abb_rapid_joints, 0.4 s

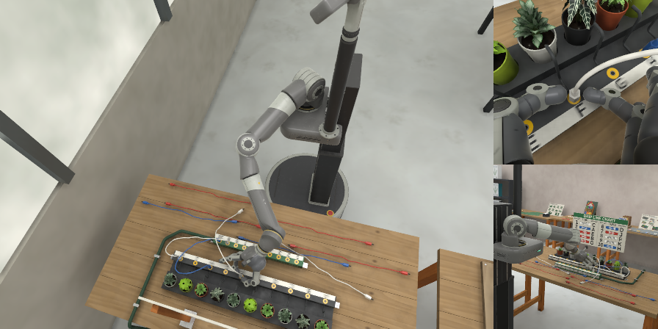R joints -51 99 68 71 54 -73 28, 230 799 50, 46 59 -66, 79 -62 0, 21, tips 0 -24 157, 30 106 171, 0 20 159, -30 105 171. Torso joints 905. Base. Camera -3 1033 1547, 19 -47 -86, -97 -23 -9
MoveAbsJ [-50.9,99.3,67.7,71.2,53.9,-72.6,27.9], vmax, fine, tool0;
g_MoveTo 21.2;
Set_thumb [0.0,-24.2,157.2];
Set_index [30.3,105.7,171.1];
Set_middle [0.0,20.3,159.5];
Set_ring [-30.3,105.0,170.9];
Set_torso [905.5];
Set_base [0.0,0.0,0.0];

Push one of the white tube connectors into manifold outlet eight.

MoveAbsJ [-49.9,98.4,69.2,73.1,55.4,-74.2,27.1], vmax, fine, tool0;
g_MoveTo 22.3;
Set_thumb [0.0,-23.8,157.8];
Set_index [30.3,123.8,157.5];
Set_middle [0.0,21.4,159.5];
Set_ring [-30.3,123.0,158.3];
Set_torso [904.6];
